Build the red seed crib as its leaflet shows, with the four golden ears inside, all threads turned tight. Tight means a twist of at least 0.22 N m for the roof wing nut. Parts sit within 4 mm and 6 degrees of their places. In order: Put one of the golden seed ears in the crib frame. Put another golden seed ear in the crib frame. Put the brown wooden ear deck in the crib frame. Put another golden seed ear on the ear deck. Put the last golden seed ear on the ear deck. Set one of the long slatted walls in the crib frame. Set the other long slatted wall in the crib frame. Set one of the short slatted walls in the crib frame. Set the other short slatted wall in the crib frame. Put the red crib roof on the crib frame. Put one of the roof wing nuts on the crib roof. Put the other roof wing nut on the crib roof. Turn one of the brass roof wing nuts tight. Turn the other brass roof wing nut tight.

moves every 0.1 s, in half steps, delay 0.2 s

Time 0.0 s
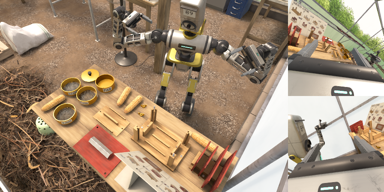C552 R502662496573507432433525430110e455728551 L613663422410507456457458580110e686725463

hold
R500496500 L500496500
R500488500e500488500 L500488500e500488500
R500478500e501478498 L500478500e500478500
R500468500e500468500 L500468500e500468500
R500458500e499458502 L500458500e501458498
R500452500e499450504 L500450500e501452498
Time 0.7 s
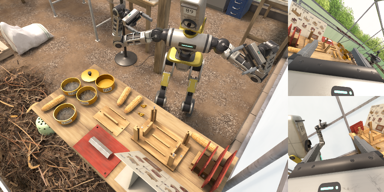C552 R502657496573507432433525430110e454723551 L613658422410507456457458580110e686721463

R500450500e499450504 L500450500e501450498
R500456500e500456500 L500456500e500456500
R500458500e500458500 L500458500e500458500
R500460500e501462498 L500462500e500462500
R500460500e501462498 L500462500e500462500
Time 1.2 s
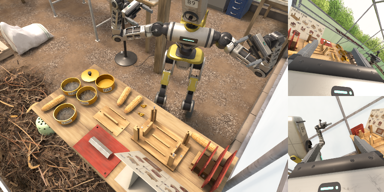C552 R502644496574507433433525430110e454709552 L613645422410507456457458580110e686707462

R500460500e500460500 L500460500e500460500
R500458500e499458502 L500458500e500458500
R500458500e500458500 L500458500e500458500
R500460500e501460498 L500460500e500460500
R500462500e501464498 L500462500e500462500
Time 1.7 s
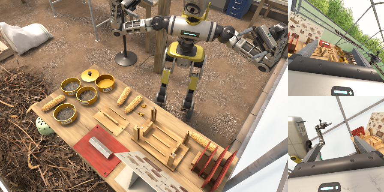C552 R502632496573507432433525430110e454698552 L613633422410507456457458580110e686696462

R500464500e500464500 L500462500e500462500
R500462500e500462500 L500462500e500462500
R500462500e500462500 L500462500e500462500
R500464500e500464500 L500464500e500464500
R500466500e500466500 L500464500e500464500
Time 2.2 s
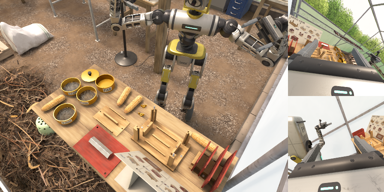C552 R502622496573507433433525430110e454687552 L613623422410507456457458580110e686685462

R500470500e503470499 L500468500e499468502
R500478500e504480495 L500480500e499478504
R500490500 L500492500
hold
hold
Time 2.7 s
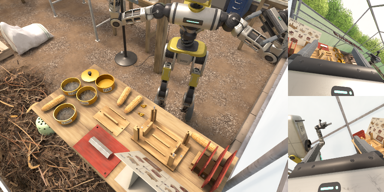C552 R502615496573507432433525430110e455681551 L613616422410507456457458580110e686678463

hold
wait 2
R501500498
R499502496499500504500
R499506491497500508500
R499510485497498509500e499500489
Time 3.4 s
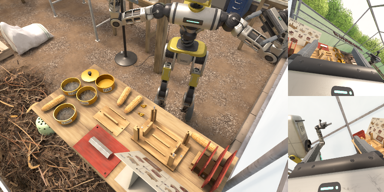C552 R502615496573507432433524430110e454681551 L613616422410507456457458580110e686678463

R498516480495498513500e500500487
R498520474494498519500e498498487
R500524470492496523500e498494489
R498528468491494526500e498494489
R500534464492494531500e496492486
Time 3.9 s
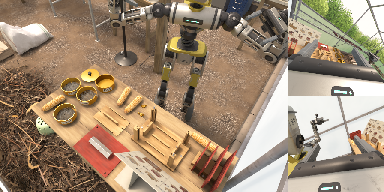C552 R502620490573515434432510427110e454680548 L613616422410507456457458580110e686678463

R501538460491492533500e496492482
R502542458490490537500e496492480
R500546458489488538500e497490478
R502550458488486542500e498488482
R502556458489482545500e497486478
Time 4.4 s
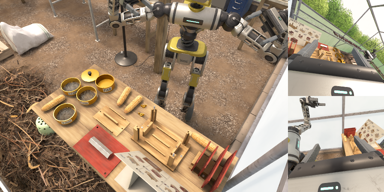C552 R502631478571533438441481422110e453678543 L613616422411507456457458580110e686678463

R499560460488478547500e498488476
R498562463490476547500e498484482
R496564467489474549500e498480482
R496566469491470550500e498482482
R493568472494468549500e499480478
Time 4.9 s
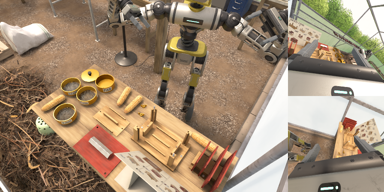C552 R502648468563558448474452416110e452674537 L613616422411507456457458580110e686678463

R489568477494464549500e498480480
R483566482496462547500e500480483
R479562487499462546500e499478485
R477562492502462545500e500478487
R474558495503462541500e500482487
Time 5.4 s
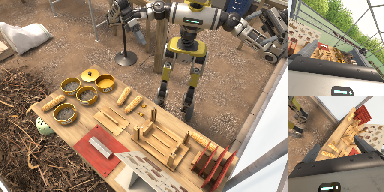C552 R498667461545582465528449419110e452668532 L613616422411507456457458580110e686678463

R473554499506462538500e499480489
R469550504507464536500e500482494
R469542504508464532500e501480490
R468538506509466529500e501482490
R468534508511470525500e500486494
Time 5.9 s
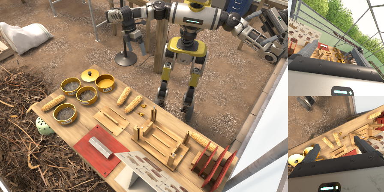C552 R490681461523596482570471435110e452663529 L613616422411507456457458580110e686678463

R470528509511474523500e499486496
R473522510510476520500e499486496
R478518509509480516500e499490497
R480514508509484511500e499492497
R484510505508488509500e500490500 Le502500501
